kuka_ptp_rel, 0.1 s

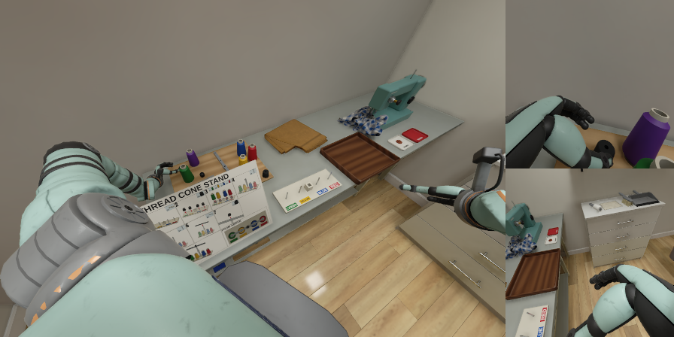R joints 78 72 -72 132 -156 91 -43, 470 -167 340, 45 59 -67, 49 -79 -36, 81, tips 13 -10 103, 18 89 104, 3 90 105. L joints 23 82 -95 74 -33 -59 -95, 334 673 67, 86 -12 -49, -13 -99 0, 47, tips 13 -10 104, 18 -69 105, 3 -70 105. Torso joints 335. Base. Head 32 47. Camera 82 44 683, 55 36 -76, 53 -85 -2

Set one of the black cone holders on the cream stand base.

R: PTP_REL {A1 0.00, A2 -0.04, A3 -0.01, A4 -0.06, A5 0.01, A6 -0.01, A7 -0.02}
L: PTP_REL {A1 0.30, A2 -2.24, A3 0.09, A4 -2.82, A5 -0.19, A6 0.89, A7 -0.07}
L: GRIP(38.2)
L: SET_thumb({thumb_x -0.1, thumb_y -2.7, thumb_z 0.0})
L: SET_index({index_x 0.0, index_y 2.5, index_z 0.0})
L: SET_middle({middle_x 0.0, middle_y 2.5, middle_z 0.0})
